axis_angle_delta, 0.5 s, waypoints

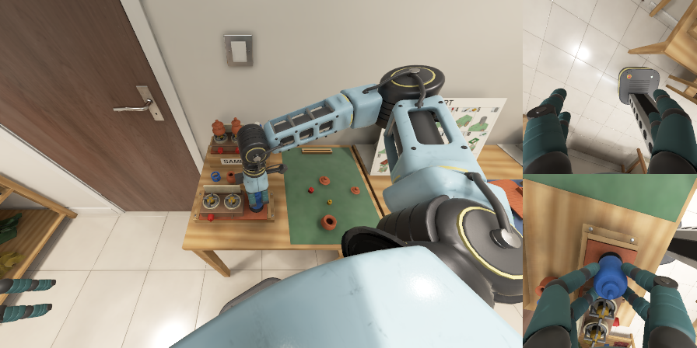R 375 -152 109, 0 0 -100, -97 23 0, 26, tips 19 -20 131, 19 22 131, -19 22 131, -19 -20 131. L 292 331 258, 0 0 -100, 0 -100 0, 112, tips 19 66 131, 19 -66 131, -19 -66 131, -19 66 131. Base. Head -28 53. Camera 118 -34 593, 53 -29 -80, -47 -88 0

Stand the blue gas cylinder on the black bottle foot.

right position: 0.0 0.1 -1.3; rotation: 0.92 -0.39 -0.01 0.4; gripper: 1.2; thumb: 0.0 1.0 -0.3; index: 0.0 -1.6 -0.5; middle: 0.0 -1.6 -0.5; ring: 0.0 1.5 -0.5
left position: 0.0 0.0 0.0; rotation: 0.52 -0.85 0.00 0.1
base: 0.0 0.0 0.0
